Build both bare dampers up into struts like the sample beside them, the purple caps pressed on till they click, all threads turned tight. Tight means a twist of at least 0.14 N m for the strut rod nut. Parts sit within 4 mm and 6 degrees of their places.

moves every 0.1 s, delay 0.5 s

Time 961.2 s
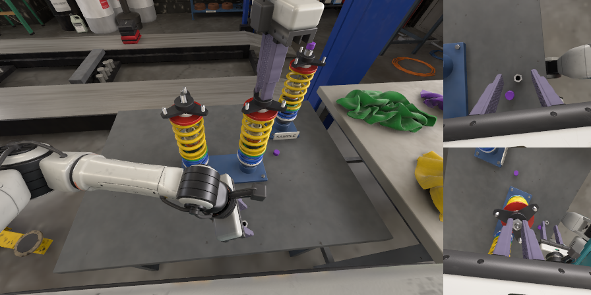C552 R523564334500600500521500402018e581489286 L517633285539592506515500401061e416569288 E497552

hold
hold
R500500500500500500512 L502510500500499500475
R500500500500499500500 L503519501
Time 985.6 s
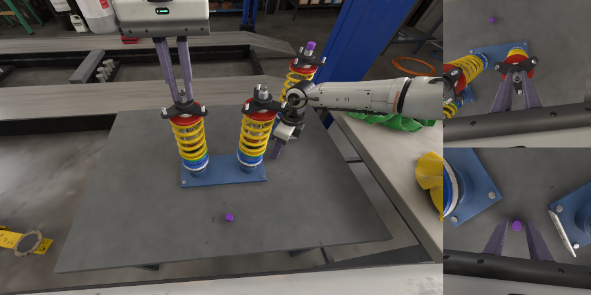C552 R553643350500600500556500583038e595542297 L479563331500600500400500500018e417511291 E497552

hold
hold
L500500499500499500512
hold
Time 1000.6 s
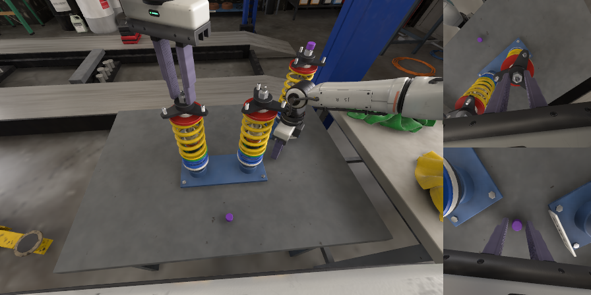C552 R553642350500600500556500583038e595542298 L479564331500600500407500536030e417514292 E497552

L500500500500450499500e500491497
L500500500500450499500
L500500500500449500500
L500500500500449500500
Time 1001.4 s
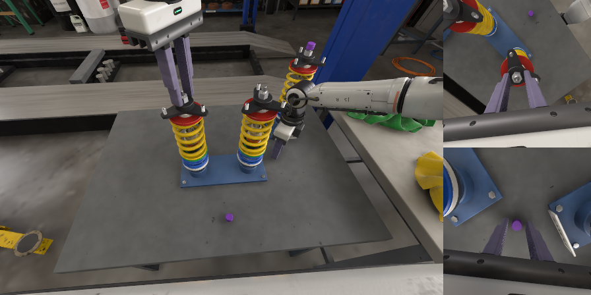C552 R553643350500600500556500583038e595542298 L479564330500600500459500409030e417508290 E497552

L500499500501449500500
L500500500501449500500
L500500500500450500500
L500500500500450500500
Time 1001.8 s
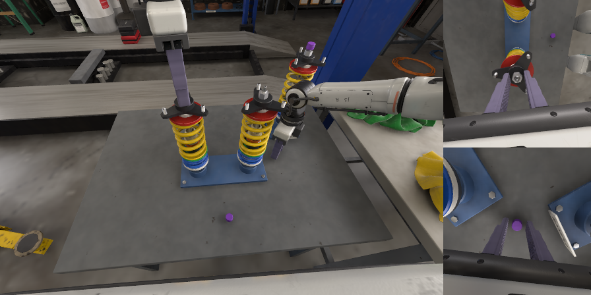C552 R553643350500600500556500583038e595542298 L479564331500600500533500406030e417505289 E497552

L500500500500450500500e504488494
L500500500500453500500
L500499500500471500500
L500500500500490500500
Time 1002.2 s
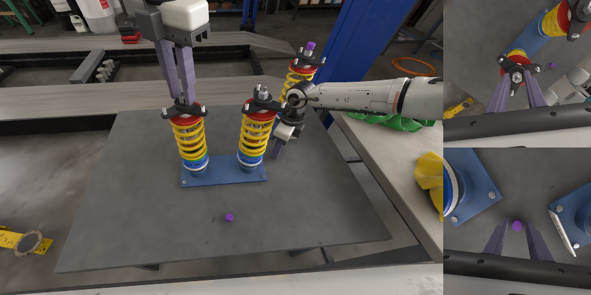C552 R553643350500600500556500583038e595542298 L479564330500600500589500455030e418501287 E497552

hold
hold
L500500500500501500479
hold
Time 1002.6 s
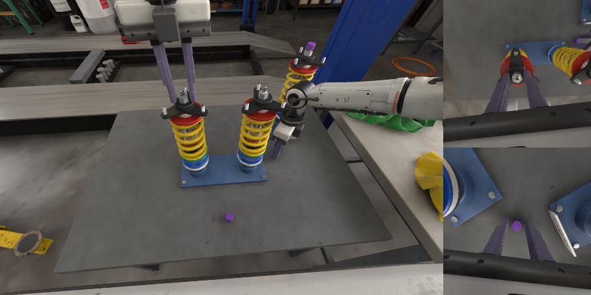C552 R553643350500600500556500583038e595542298 L479564331500600500597500523030e420497285 E497552

hold
L500500500500503500500
L500500500500522500500
L500500500500543500500
L500500500500553500500
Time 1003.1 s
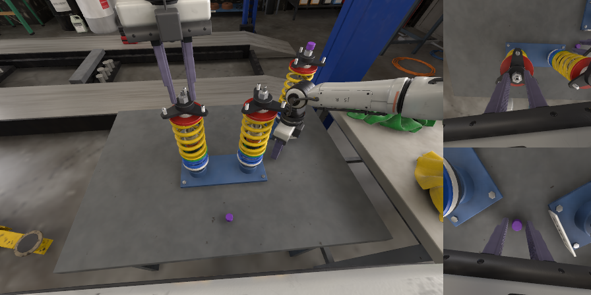C552 R553643350500600500556500583038e595542298 L479564331500600500596500526030e420496284 E497552

L500500500500555500500
L500500500500555500500
L500500500500555500500e498508503
L500500500500555500500
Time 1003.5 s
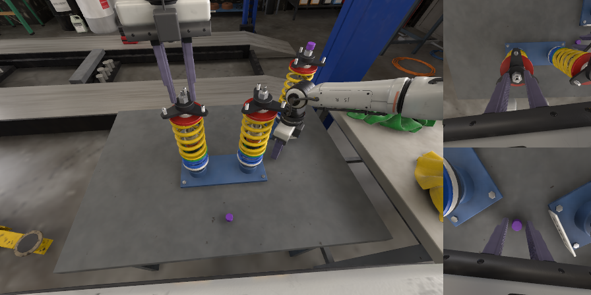C552 R553643350500600500556500583038e595542298 L479564331500600500599500512030e419497285 E497552

L500500500500555500500
L500500500500555500500
L500500500499555500500
L500500500500555500500e500506503
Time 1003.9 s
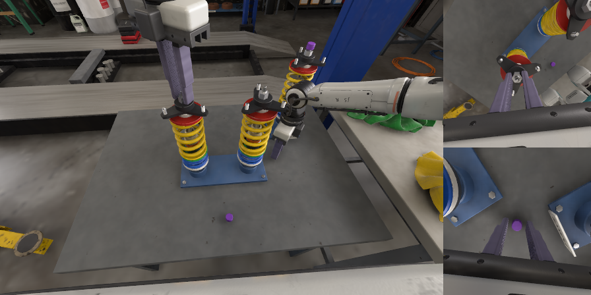C552 R553643350500600500556500583038e595542298 L479564331500600500577500436021e418502287 E497552

L500500500500555500500
L500500500500555500500
L500500500500555500500
L500500500500555500500
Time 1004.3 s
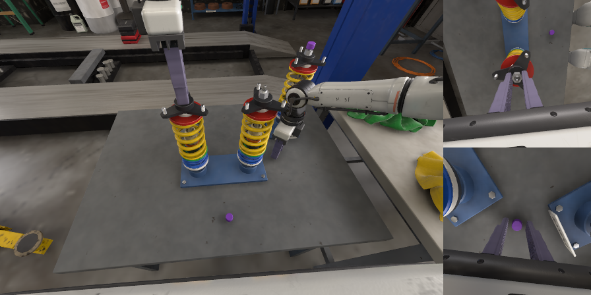C552 R553642350500600500556500583038e595542298 L479564331500600500505500400021e417506289 E497552

L500500500500554500500
L500500500500548501500e501504502
L500500500500540501500
L500500500500533500500
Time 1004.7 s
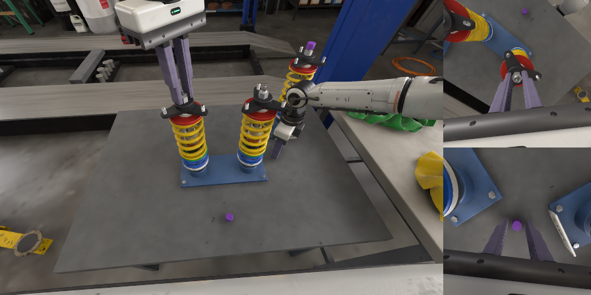C552 R553642350500600500556500583038e595542298 L479564331500600500430500429021e416509290 E497552

L500500500500528500500
L500500500500523500500
L500500500500518500500
L500500500500511500500
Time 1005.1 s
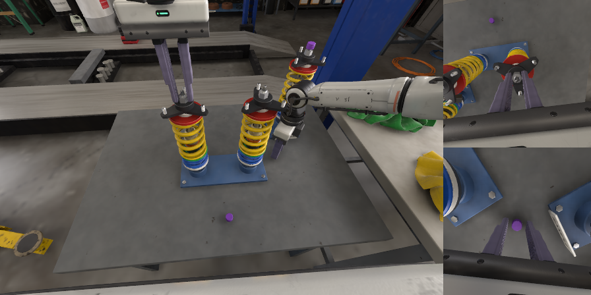C552 R553642350500600500556500583038e595542298 L479564330500600500400500499021e417513291 E497552

hold
hold
L500500500500500500515
hold
